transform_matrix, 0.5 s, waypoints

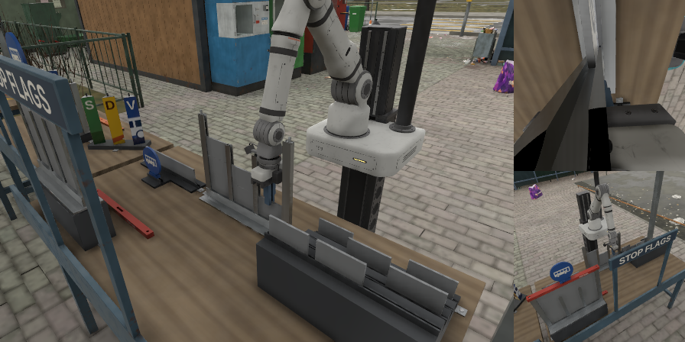R 465 -29 852, 1 1 -100, -100 1 -1, 5. Base. Camera 1111 521 1415, -64 -60 -48, -67 74 -3
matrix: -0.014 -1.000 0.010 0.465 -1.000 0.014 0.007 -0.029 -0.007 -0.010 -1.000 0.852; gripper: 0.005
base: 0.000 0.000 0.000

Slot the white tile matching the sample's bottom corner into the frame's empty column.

matrix: -0.012 -1.000 0.011 0.465 -1.000 0.012 0.007 -0.029 -0.007 -0.011 -1.000 0.852; gripper: 0.028
